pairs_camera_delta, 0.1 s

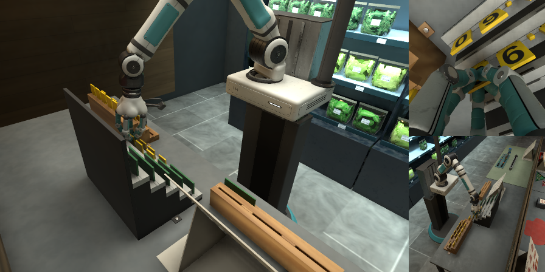R -253 -4 928, -12 87 48, -72 26 -64, 13, tips 0 -10 145, 10 -3 147, 9 15 146, -8 15 147, -10 -2 147. Base. Camera 627, 3 -84 -55

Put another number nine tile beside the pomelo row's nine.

position x=-2 y=+5 z=+2 rotation rx=-0.2 ry=-0.4 rz=+0.6 grip=-13 thumb thumb_x=+0 thumb_y=+3 thumb_z=-1 index index_x=-3 index_y=+4 index_z=-2 middle middle_x=-2 middle_y=-4 middle_z=-1 ring ring_x=+2 ring_y=-6 ring_z=-3 little little_x=+2 little_y=+5 little_z=-2 | base forward=+0 left=+0 turn_left=+0.0
